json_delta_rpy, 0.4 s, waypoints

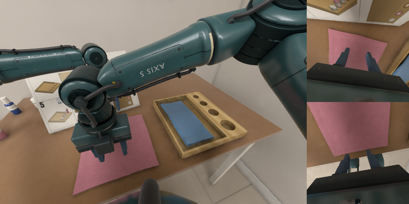R 277 106 102, 0 1 -100, 29 -96 -1, 50. L 466 166 104, 0 0 -100, 30 -95 0, 50. Base. Camera 116 -2 404, 79 -2 -61, -2 -100 0

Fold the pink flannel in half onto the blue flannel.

{"right": {"position": {"x": 0.4, "y": 1.7, "z": -85.1}, "rotation": {"roll": 0.0, "pitch": 0.1, "yaw": -0.5}}, "left": {"position": {"x": 2.6, "y": 1.1, "z": -86.7}, "rotation": {"roll": 0.0, "pitch": -0.1, "yaw": -0.5}}, "base": {"forward": 0.1, "left": -0.1, "turn_left": 0.0}}
